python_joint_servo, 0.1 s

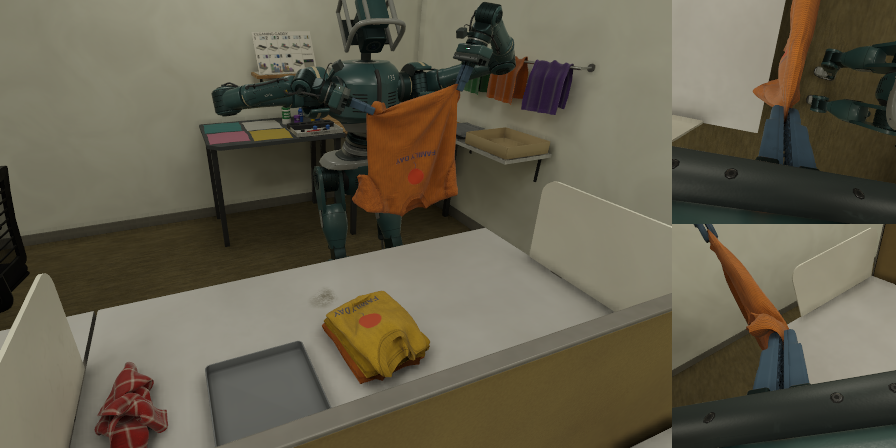R joints 88 81 -71 127 127 -39 -28, 414 -155 460, 40 85 -35, 91 -42 0, 3. L joints 116 42 -78 93 -57 100 -27, 423 140 509, 0 -33 -94, -100 -2 1, 4. Torso joints 429. Base. Camera 1510 -675 706, -83 31 -46, 35 94 0
right.servo_j([1.543, 1.406, -1.247, 2.210, 2.221, -0.673, -0.491])
right.gripper.move(0.003)
left.servo_j([2.016, 0.738, -1.363, 1.619, -0.997, 1.747, -0.477])
left.gripper.move(0.004)
torso.move(0.429)
base.move(0.000, 0.000, 0.000)

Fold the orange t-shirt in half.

right.gripper.move(0.005)
left.servo_j([2.016, 0.738, -1.363, 1.619, -0.997, 1.748, -0.478])
left.gripper.move(0.000)
